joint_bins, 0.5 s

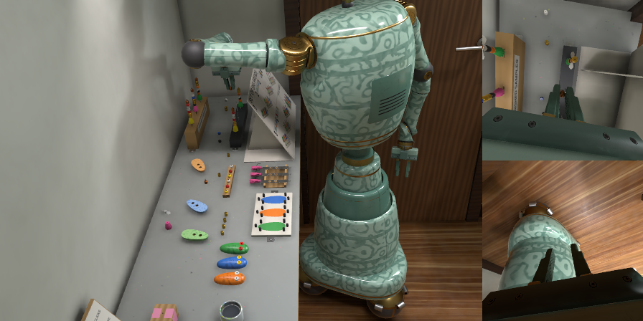R joints 6 36 -79 45 -81 27 -156, 53 -325 470, -23 30 -93, -80 -60 1, 30. L joints 116 62 -121 116 110 -70 27, 460 271 981, 17 -17 -97, -70 -72 0, 11. Torso joints 341. Base. Camera -1175 1123 1866, 73 -38 -56, -53 -84 -11

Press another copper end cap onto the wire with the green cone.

128 128 128 128 128 128 128 70 113 88 140 99 136 135 110 0 128 128 128 128
